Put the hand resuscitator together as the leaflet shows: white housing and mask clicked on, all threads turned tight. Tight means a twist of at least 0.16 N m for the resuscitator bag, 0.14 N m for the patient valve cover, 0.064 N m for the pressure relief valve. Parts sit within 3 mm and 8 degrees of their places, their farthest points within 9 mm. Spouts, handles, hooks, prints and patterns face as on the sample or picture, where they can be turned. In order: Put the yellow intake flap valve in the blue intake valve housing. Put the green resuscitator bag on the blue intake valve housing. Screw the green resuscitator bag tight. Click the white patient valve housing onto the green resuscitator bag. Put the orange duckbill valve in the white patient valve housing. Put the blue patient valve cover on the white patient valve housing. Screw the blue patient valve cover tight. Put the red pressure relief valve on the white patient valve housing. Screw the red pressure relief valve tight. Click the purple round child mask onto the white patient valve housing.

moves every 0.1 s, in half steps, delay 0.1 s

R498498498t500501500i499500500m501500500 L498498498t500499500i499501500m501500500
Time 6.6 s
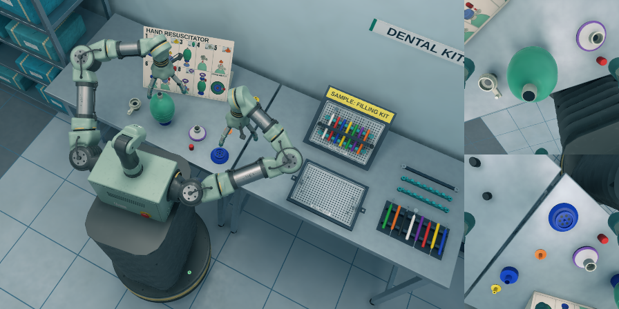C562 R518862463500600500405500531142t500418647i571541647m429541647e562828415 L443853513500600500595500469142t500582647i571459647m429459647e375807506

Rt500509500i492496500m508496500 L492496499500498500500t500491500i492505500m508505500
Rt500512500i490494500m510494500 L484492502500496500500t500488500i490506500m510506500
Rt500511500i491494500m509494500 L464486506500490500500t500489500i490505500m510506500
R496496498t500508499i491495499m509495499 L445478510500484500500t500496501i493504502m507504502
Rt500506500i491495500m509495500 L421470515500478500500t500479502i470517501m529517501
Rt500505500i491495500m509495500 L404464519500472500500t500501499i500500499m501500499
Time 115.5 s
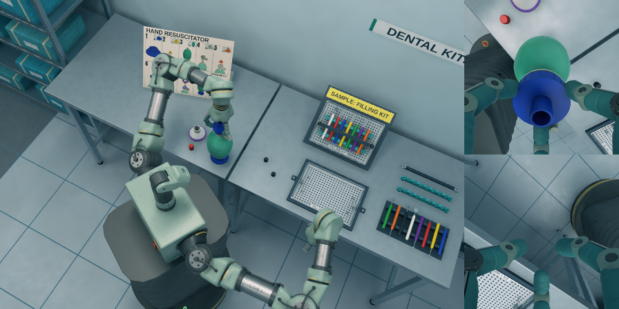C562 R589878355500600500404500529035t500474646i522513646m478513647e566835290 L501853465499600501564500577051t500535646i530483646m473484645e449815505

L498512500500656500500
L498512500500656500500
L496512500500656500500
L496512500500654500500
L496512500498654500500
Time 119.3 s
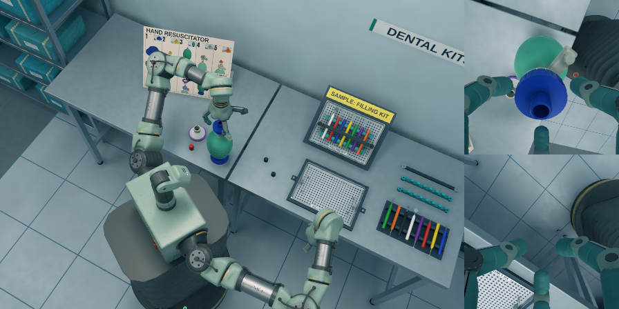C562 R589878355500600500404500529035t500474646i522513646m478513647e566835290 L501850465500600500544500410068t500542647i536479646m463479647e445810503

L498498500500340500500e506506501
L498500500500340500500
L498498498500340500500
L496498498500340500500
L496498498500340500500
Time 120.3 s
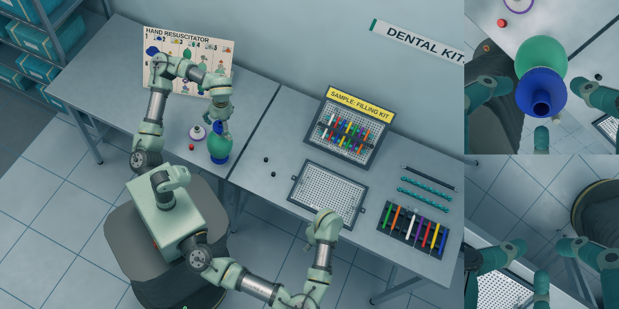C562 R589878355500600500404500529035t500474646i522513646m478513647e566835290 L501850465501600500556500583068t500542647i536479646m463479647e447813505

L498500500500340502500
L498502498500342500500
L498510498500348500500
L496516498500368500500t500495500i496502501m505503500
L496518500500398500500
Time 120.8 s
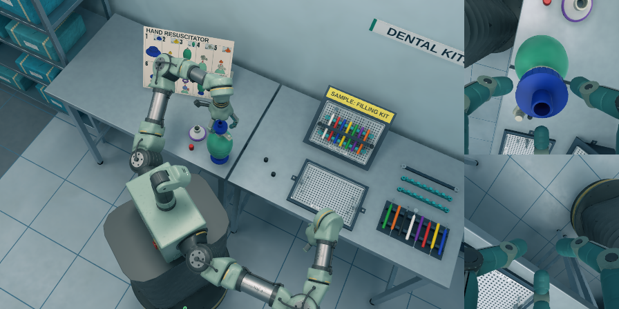C562 R589878355500600500404500529035t500474646i522513646m478513647e566835290 L501851465500600500457500590068t500542647i536479646m463479647e450816506

L496516500500432500500t500495500i496502500
L496510500500462500500t500494500i495503500m505503500
Lt500494500i495503500m505503500
L498502498t500500499i495503500m502501500
L498504498500506500500t500488496i485509495m515509495
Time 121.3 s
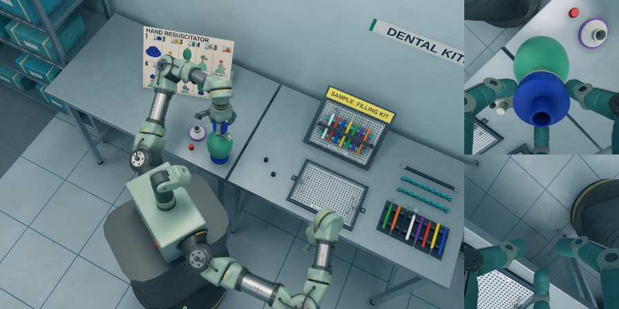C562 R589878355500600500404500529035t500474646i522513646m478513647e566835290 L501853466500600500420500560056t500536647i532482647m469482647e451820507

L498510500500520500500t500475490i471517485m529517485
L498512500500546500500t500466484i461522475m539523475
L498512500500580500500i462521477
L498510500500612500500t500467486m538521477
L498510500500636500500t500468486i463521478m539521477
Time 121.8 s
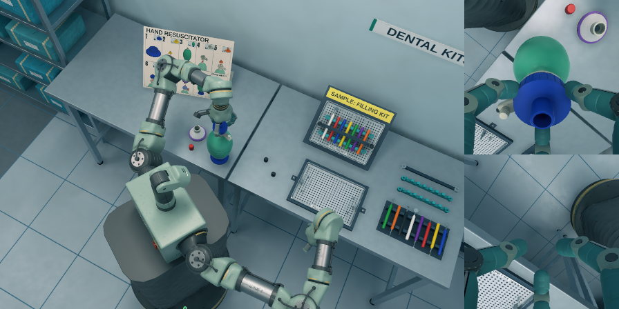C562 R589878355500600500404500529035t500474646i522513646m478513647e566835290 L501854465500600501431500573052t500534646i529483646m470484646e451820507

L500510500498648500500
L500510500498654502500
L498510500500656502500
L498510500500656500500
L498510500500656500500
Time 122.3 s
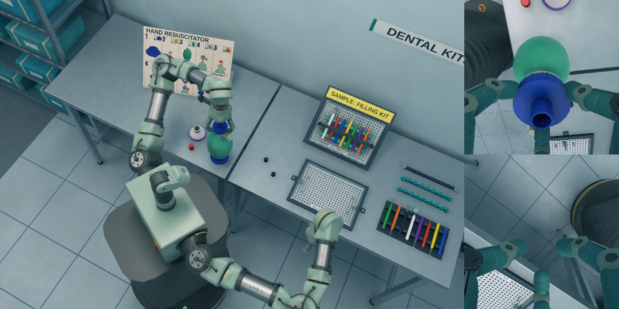C562 R589878355500600500404500529035t500474646i522513646m478513647e566835290 L501854465500600500516500599052t500534645i529483646m470484646e449817506

L498510500498656500500
L498510500500658500500
L498510500500658502500
L498510500500658500500
L500510500500658502500
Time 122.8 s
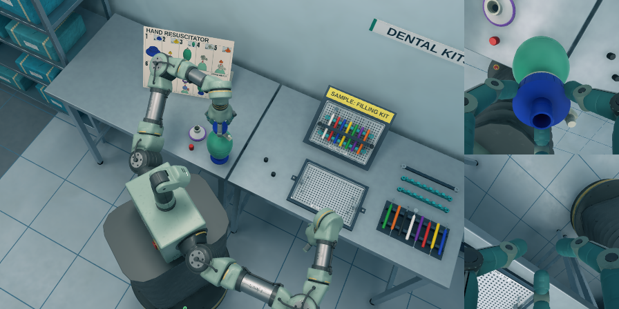C562 R589878355500600500404500529035t500474646i522513646m478513647e566835290 L501854465501600500592499539052t500534645i530483646m470483646e447815505

L498510500500658502500
L498510500500658502500
L498510500500656500500
L498510500498656500500
L498510500498654500500
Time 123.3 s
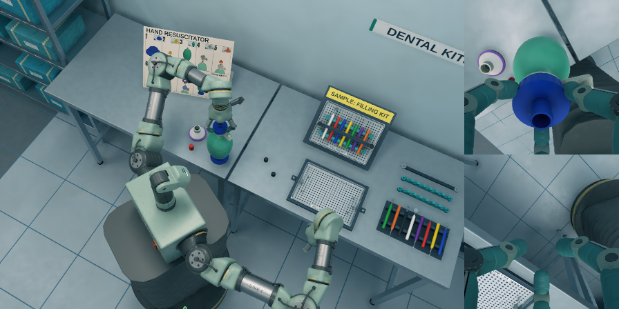C562 R589878355500600500404500529035t500474646i522513646m478513647e566835290 L501854465501600500581500442052t500533645i530483646m470483646e445813505

L498510500500652502500
L498510500500634500500
L498510500500608500500
L498510500500574500500
hold
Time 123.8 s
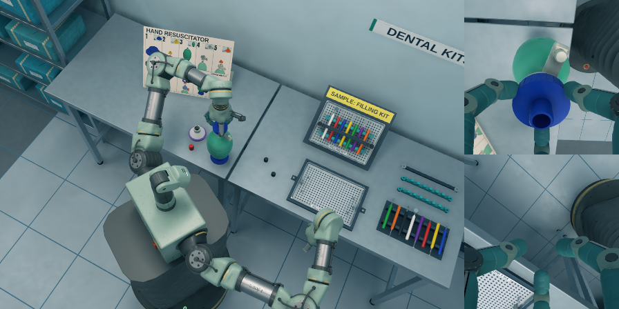C562 R589878355500600500404500529035t500474646i522513646m478513647e566835290 L501854465500600499503499400052t500533645i529482646m470483646e445812504

hold
hold
hold
hold
Lt500476491i471518485m531516485
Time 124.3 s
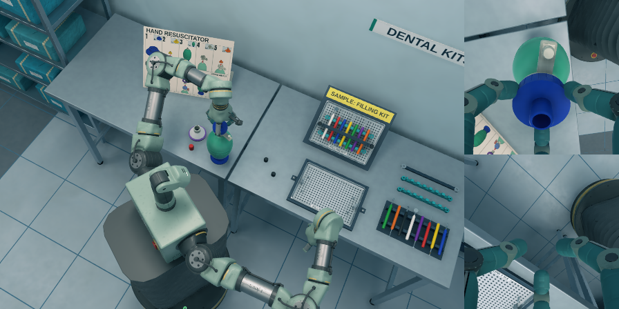C562 R589878355500600500404500529035t500474646i522513646m478513647e566835290 L501854465500600499486500401052t500533645i529483646m470483646e444811504

L500508500t500492498i489507497m512506497
Lt500501500i500500501m500500501
Lt500502500i501499500m499500500
Lt500503500i502499500m498499500
Lt500504500i503498500m498499500
Lt500506501i505498500m496497500
Lm496497500
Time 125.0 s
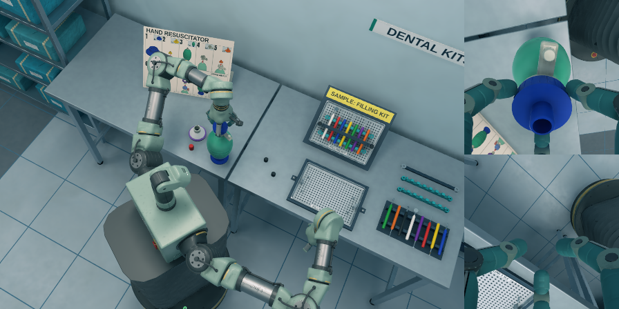C562 R589878355500600500404500529035t500474646i522513646m478513647e566835290 L502856465500600500485499401059t500537645i532481646m466481647e445812504

Lt500502501
Lm499499500
L496496500
L496494500
L496492500t500501500
L498488500500494500500
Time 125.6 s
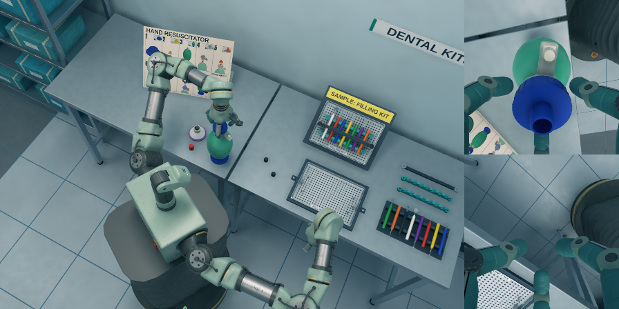C562 R589878355500600500404500529035t500474646i522513646m478513647e566835290 L501855465500600500485500401068t500541647i536479646m463479647e445812504

L498484500500484500500
L498478500500454500500
L498474498500422500500
L496476498500388500500
L496482498500366500500
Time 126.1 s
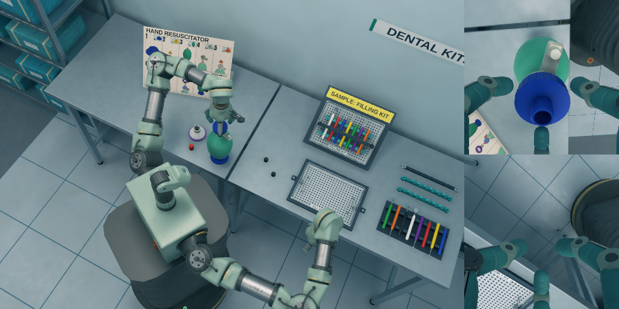C562 R589878355500600500404500529035t500474646i522513646m478513647e566835290 L501853466500600499503499400068t500542647i536479646m463479647e445811504

L496490500500350500500
L498494500500344500500
L498496500500342500500
L498498500500340500500
L498498500500340500500
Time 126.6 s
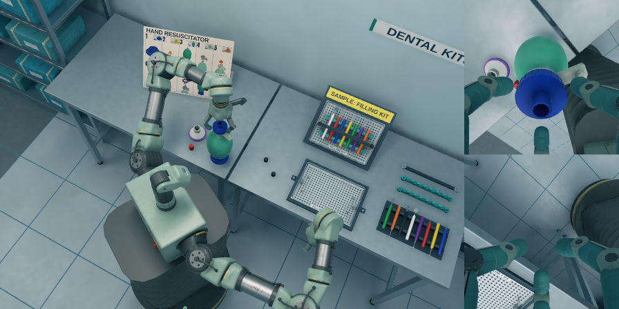C562 R589878355500600500404500529035t500474646i522513646m478513647e566835290 L501851465500600500583499444068t500542647i536479646m463479647e445811504

L498498500500340500500e508504501
L496498500500340502500
L496498498500340502500
L496498498500340500500
L498498498500340500500
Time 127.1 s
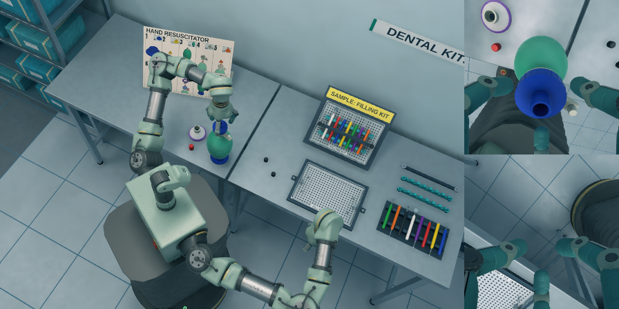C562 R589878355500600500404500529035t500474646i522513646m478513647e566835290 L501850466500600500590500544068t500542647i536479646m463479647e446812504

L498498500502340500500
L498498500500340500500
L498500500500340500500
L498500500500340500500
L496506500500346500500
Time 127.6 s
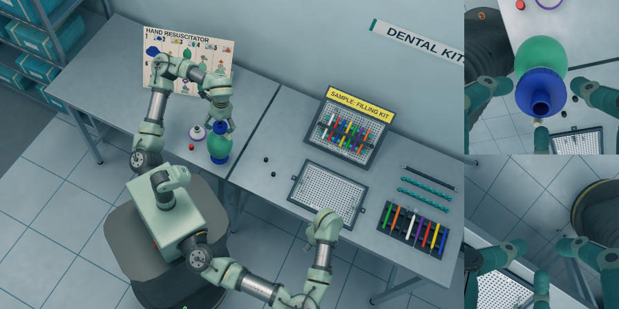C562 R589878355500600500404500529035t500474646i522513646m478513647e566835290 L501850466500600500507500600068t500542647i536479646m463479647e448815505

L498514498500356500500t500496500i497502500m504502500
L496518498500382500500t500495500i496502500
L498518500500414500500t500495500m504503500
L496512500500448500500t500495500i496502500m504503500
Lt500498500i496502500m504503500
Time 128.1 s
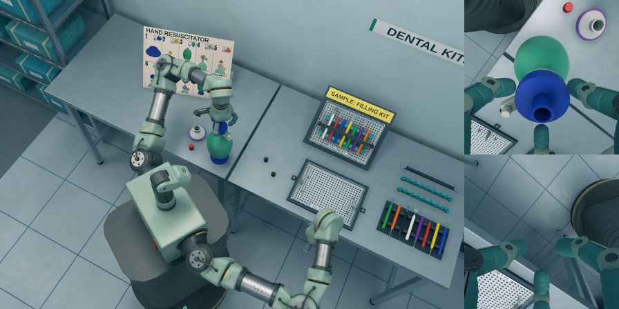C562 R589878355500600500404500529035t500474646i522513646m478513647e566835290 L501853465500600500427500569061t500538647i533481646m466480647e451819507

L496504498t500501500i496502500m504502500
L498504498500500500500t500501500i501500500m501500500
L498508500500516500500t500485496i483509494m517510494
L498510500500538500500t500470489i467519483m533519483
L498510500500574500500t500461481i457525471m543525470
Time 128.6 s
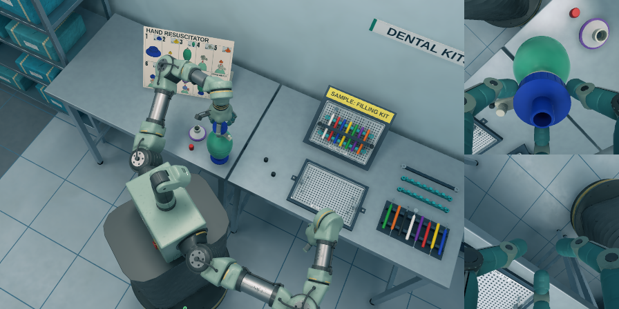C562 R589878355500600500404500529035t500474646i522513646m478513647e566835290 L501854465500600500421500561055t500537647i531483646m470483646e451820507

L498508500500610500500
L498508500500638500500
L498508500500654500500t500464482
L498508500500662500500
L498508500500664500500
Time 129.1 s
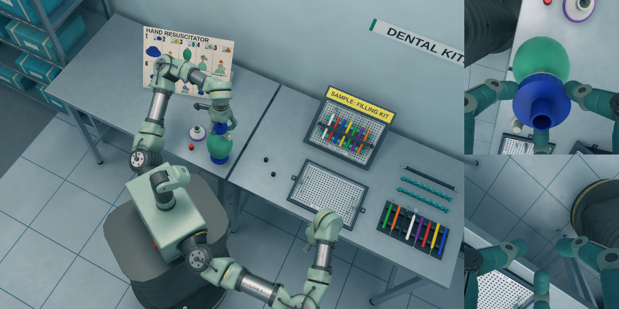C562 R589878355500600500404500529035t500474646i522513646m478513647e566835290 L501855465500600501475499597052t500534646i529483645m471483646e449818507

L498506500500666500500
L498506500500666500500
L498506500500666500500
L500508500500666500500
L498508500500666500500
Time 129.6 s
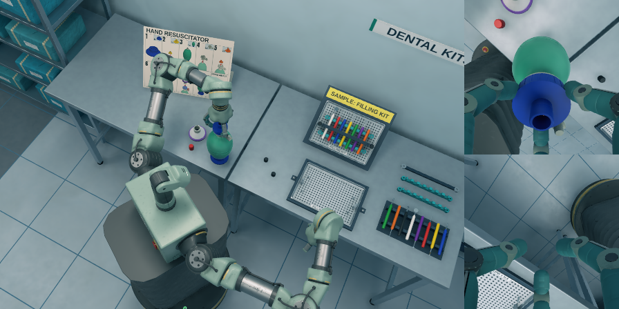C562 R589878355500600500404500529035t500474646i522513646m478513647e566835290 L501855465501600500573499568052t500534646i529483645m471482645e447816506

L498508500500666500500
L498508500500662500500
L498510500500658500500
L498514500500650500500
L498516500500644500500
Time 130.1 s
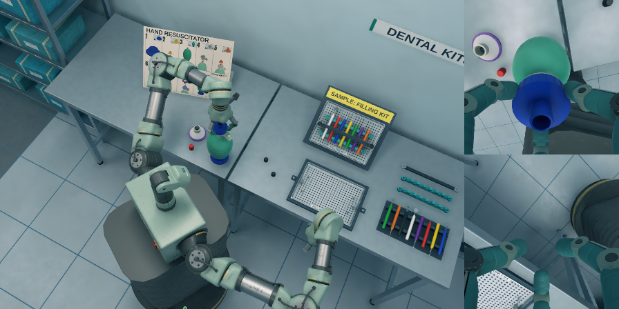C562 R589878355500600500404500529035t500474646i522513646m478513647e566835290 L501855465501600500595499470052t500534645i529482645m471482645e446814505

L498520500500638500500
L498522500500632500500
L498524502500620502500
L498524502500608502500
L498524502500594502500
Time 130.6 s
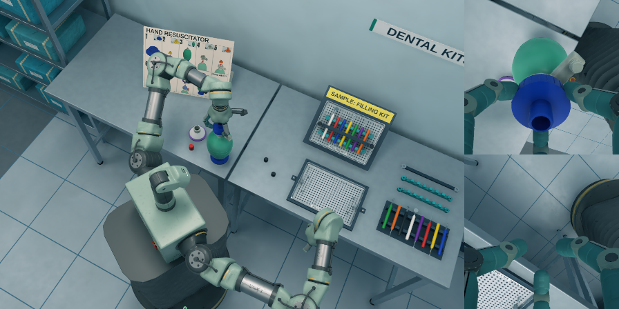C562 R589878355500600500404500529035t500474646i522513646m478513647e566835290 L501856465501600500537500407052t500533645i529482645m471482645e445813505

L498524502498586502500
L498524502498580502500
L498524502500576502500
L496522502500574500500i462527474m544524472
L496522502500570500500
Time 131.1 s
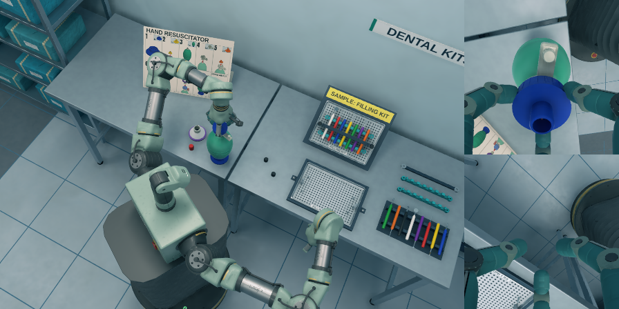C562 R589878355500600500404500529035t500474646i522513646m478513647e566835290 L502856465500600500481500402052t500533645i526480644m468484645e445812504

L496522504500560500500
L496522504500546500500
hold
L498522504500516500500
hold
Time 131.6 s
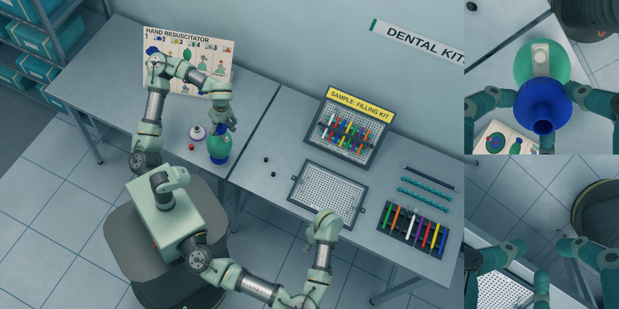C562 R589878355500600500404500529035t500474646i522513646m478513647e566835290 L501856465500600500449500414052t500534645i522477643m465488645e445812504

hold
L496520504
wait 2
L496514504498500500500
L496510504498496500500
L496504504498492500500
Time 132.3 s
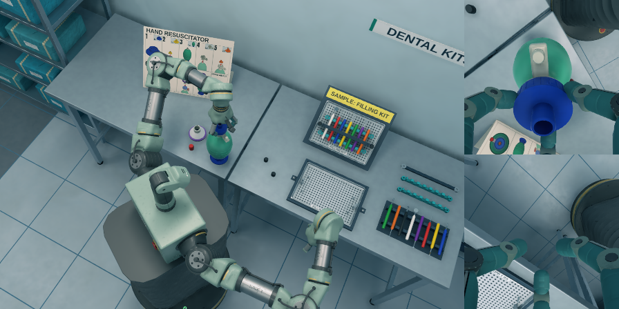C562 R589878355500600500404500529035t500474646i522513646m478513647e566835290 L501856465500600500447500415052t500534645i521477643m465489644e445811504

Rt500496500i504502500m496502500 L496500504500490500500t500472489i473524484m538515483
Rt500487500i511507500m489507500 Lt500490498i490508497m514506497
Rt500480500i518510500m482510500 L498500502t500501500i499499500m499501500
Rt500475500i522513500m478513500 L498502500t500501500i500498500m498500500
Rt500474500i524514500m476514500 Lt500502500i501498500m498499500
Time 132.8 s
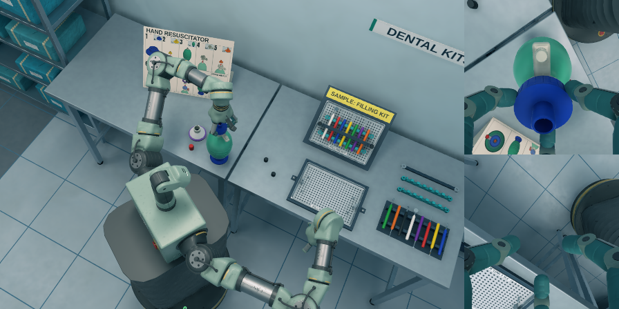C562 R589878355500600500404500529057t500462647i531518647m469518647e566835290 L501856465500600500452500412055t500536646i523477644m464488645e445811504

Rt500473500i525514500m475514500 Lt500503500i503498500m498499500
Rt500474500i525514500m475514500 Lt500506500i510498501m496494501
Rt500480499i518510499m482510499 Lt500507500i512501502m499493501
Li510503502m500493501
Lt500502500i506503501m501495500
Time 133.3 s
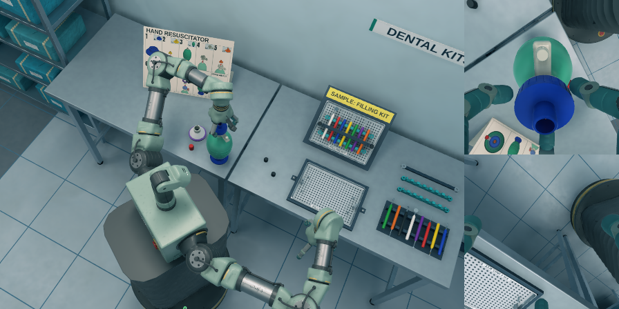C562 R589878355500600500404500529141t500422647i568539647m432539647e566835290 L501856466500600500452500412068t500542646i531475645m460483646e445811504

Lm501497500
Li502501500
hold
Rt500501501
hold
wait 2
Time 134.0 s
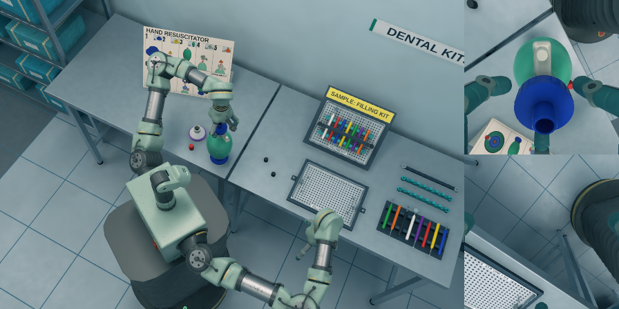C562 R589878355500600500404500529142t500418647i571541647m429541647e566835290 L501856465500600500452500412072t500544646i538478646m462478646e445811504

L496492500
L496484500
L496464500
L498448498
L498430498
L498424498t500496500i497502500m504502500
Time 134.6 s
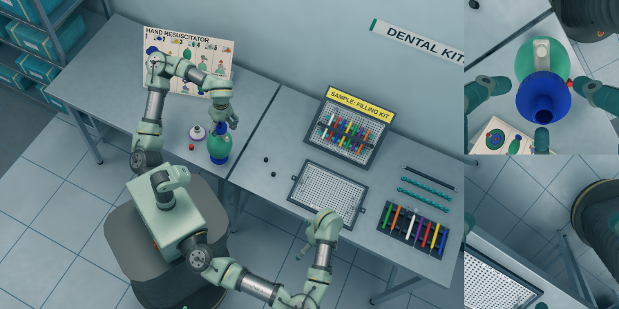C562 R589878355500600500404500529142t500418647i571541647m429541647e566835290 L501852466500600500452500412072t500544646i538478646m462478646e444809503

L498432500t500489500i490506500m510506500
L498446500t500489500m510506500
L498466500t500489500i490506500m510506500
Lt500495500i497502500m503502500
Lt500491498i488507496m512506496
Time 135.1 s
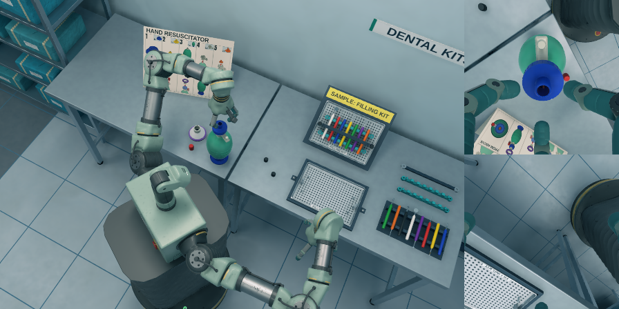C562 R589878355500600500404500529142t500418647i571541647m429541647e566835290 L501841465500600500452500412049t500533646i528484646m472484646e443803499

Lt500498500i498501500m502501500
Lt500497501i497501501m503501501
Lt500495499i493504498m507504498
Lt500480491i475514486m525514486
Lt500495499i494504498m506503498
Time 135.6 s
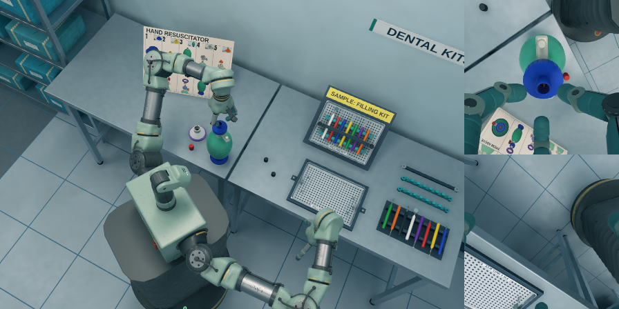C562 R589878355500600500404500529142t500418647i571541647m429541647e566835290 L501840465500600500452500412035t500526646i522487646m478487646e443802498

Lt500506503i508495504m492495504 B500500507
B500500521
B499501537
B499501550
B499502561
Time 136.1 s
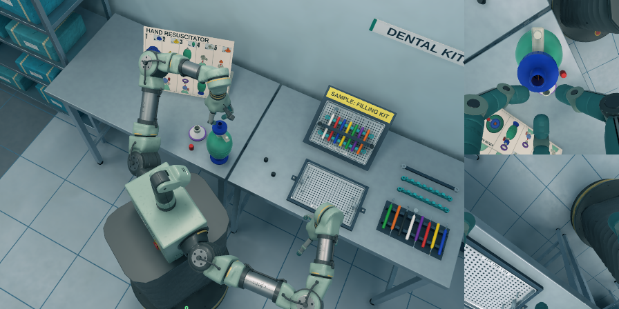C562 R590878362500600500403500524142t500418647i571541647m429541647e570835296 L497840468499600500456500410033t500525646i521488646m479488646e437802498

B499502571
B499502576
B499502578
B499502577
B498502573
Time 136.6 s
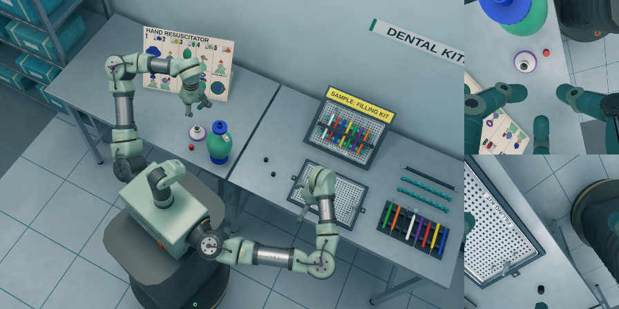C562 R587878397500600500400500499142t500418647i571541647m429541647e585835328 L471840477500600500480500402036t500526647i522487646m478487646e406802491

B498501564
B499501553
B500501541
B500501526
hold
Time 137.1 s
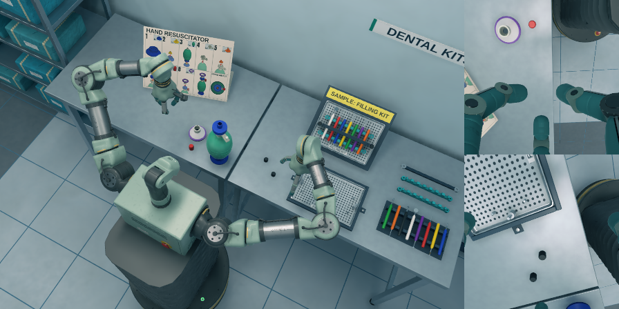C562 R578878426500600500402500478142t500418647i571541647m429541647e590835358 L448840479500600500501500400036t500526647i522487646m478487646e381802479

hold
hold
hold
hold
hold
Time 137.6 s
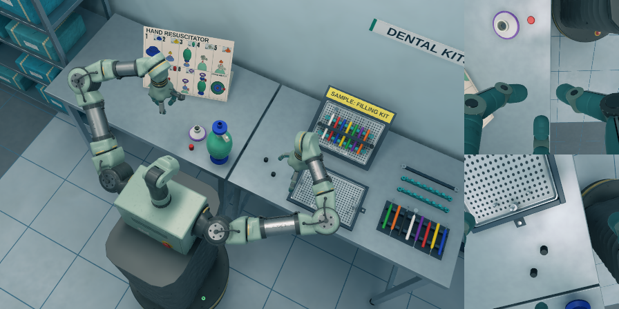C562 R578878428500600500403500476142t500418647i571541647m429541647e591835360 L446840479500600500503500400036t500526647i522487646m478487646e379802478

L500508498500492500500
L506522497500480500500
L515548494500460500500
L526574495500440500500
L534602494500418500500
